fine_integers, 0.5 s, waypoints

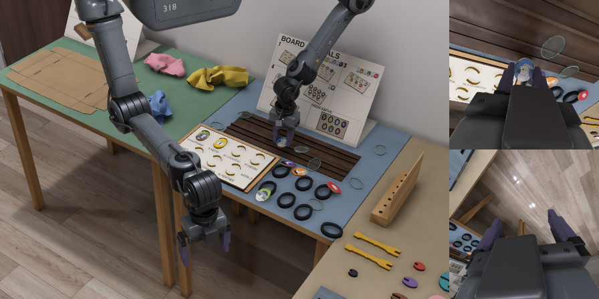R 537 -183 247, 0 0 -100, 0 -100 0, 94. L 41 325 65, -1 1 -100, 80 60 0, 39. Base. Camera 1437 -554 1361, -70 33 -63, 43 90 0
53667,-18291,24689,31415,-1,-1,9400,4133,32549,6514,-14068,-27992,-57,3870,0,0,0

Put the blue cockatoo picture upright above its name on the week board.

53655,-18303,24685,31416,0,2,9400,-1339,20967,5227,-15385,-27286,-76,3368,-26,-19,1
